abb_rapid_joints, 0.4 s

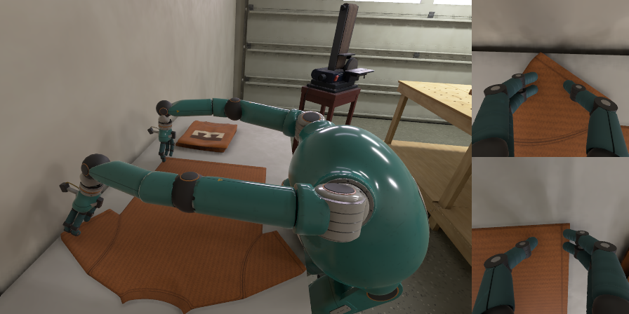R joints 111 52 -80 41 -85 84 -76, 706 -313 34, 8 -1 -100, -1 -100 1, 39, tips 0 -29 146, 12 28 147, -12 28 147. L joints 115 27 -79 23 -99 66 -67, 799 157 35, 41 7 -91, 0 -100 -8, 40, tips 0 29 145, 12 -28 147, -12 -28 147. Torso joints 367. Base. Camera 259 672 622, 10 -87 -49, -99 -14 4
T_ROB_R: MoveAbsJ [111.5,51.6,-79.6,41.0,-85.3,83.5,-75.7], vmax, fine, tool0;
T_ROB_R: g_MoveTo 39.4;
T_ROB_R: Set_thumb [0.0,-28.9,145.5];
T_ROB_R: Set_index [11.5,27.7,146.7];
T_ROB_R: Set_middle [-11.5,27.7,146.7];
T_ROB_L: MoveAbsJ [115.3,27.3,-79.1,23.3,-99.2,66.3,-67.3], vmax, fine, tool0;
T_ROB_L: g_MoveTo 39.9;
T_ROB_L: Set_thumb [0.0,29.3,145.1];
T_ROB_L: Set_index [11.5,-27.7,146.6];
T_ROB_L: Set_middle [-11.5,-27.7,146.6];
Set_torso [367.3];
Set_base [0.0,0.0,0.0];

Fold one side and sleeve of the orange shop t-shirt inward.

T_ROB_R: MoveAbsJ [111.3,48.7,-80.2,36.6,-85.7,83.9,-77.3], vmax, fine, tool0;
T_ROB_R: g_MoveTo 40.0;
T_ROB_R: Set_thumb [0.0,-29.3,145.4];
T_ROB_R: Set_index [11.5,28.1,146.5];
T_ROB_R: Set_middle [-11.5,28.1,146.5];
T_ROB_L: MoveAbsJ [115.2,24.8,-80.7,20.3,-100.8,65.9,-67.6], vmax, fine, tool0;
T_ROB_L: g_MoveTo 40.3;
T_ROB_L: Set_thumb [0.0,29.6,145.2];
T_ROB_L: Set_index [11.5,-27.4,146.4];
T_ROB_L: Set_middle [-11.5,-27.4,146.4];
